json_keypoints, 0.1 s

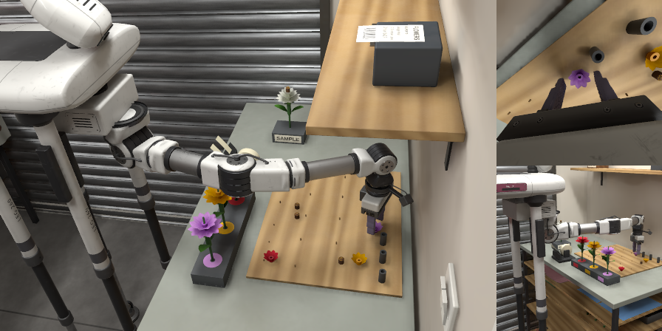R 920 25 40, 0 0 -100, -33 -94 0, 54. Base. Camera 910 -976 997, -26 76 -60, 96 25 -10
{"arm": {"points": [920.3, 25.2, 160.4, 932.6, 60.1, 40.4, 908.2, -9.6, 40.4]}, "base": [0.0, 0.0, 0.000]}

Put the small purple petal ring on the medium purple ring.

{"arm": {"points": [920.4, 25.2, 155.9, 932.1, 58.7, 35.9, 908.7, -8.1, 35.9]}, "base": [-0.2, -0.1, 0.000]}
